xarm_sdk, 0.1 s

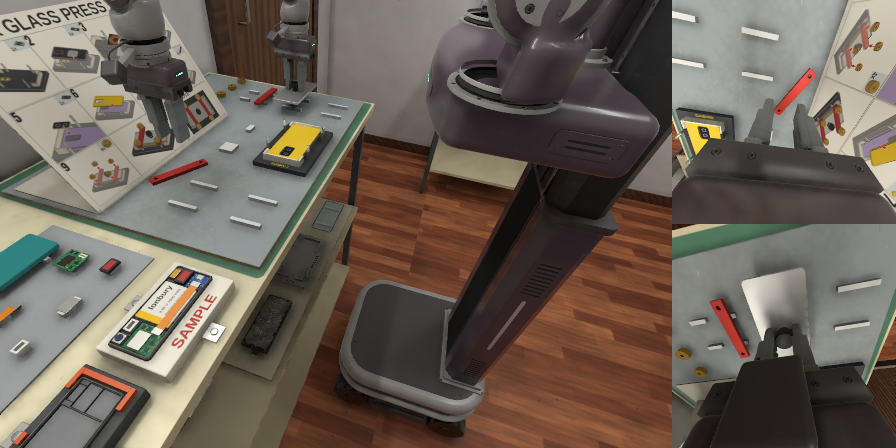R 505 -219 907, 1 0 -100, -100 0 -1, 25. L 575 189 949, -1 0 -100, 100 0 -1, 30. Base. Camera 141 636 1253, 18 -71 -68, -95 -30 6
right.set_servo_cartesian([505.1, -218.7, 906.7, -179.4, 0.0, -90.1])
right.set_gripper_position(224)
left.set_servo_cartesian([574.8, 189.1, 948.8, -179.5, 0.2, 90.0])
left.set_gripper_position(274)
base.move(0.0, 0.0, 0.0)

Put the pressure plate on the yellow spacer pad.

right.set_servo_cartesian([494.7, -194.1, 931.7, -179.5, 0.0, -90.0])
right.set_gripper_position(0)
left.set_servo_cartesian([574.4, 189.1, 949.0, -179.6, 0.2, 90.0])
left.set_gripper_position(269)
base.move(-0.2, -0.1, 0.0)
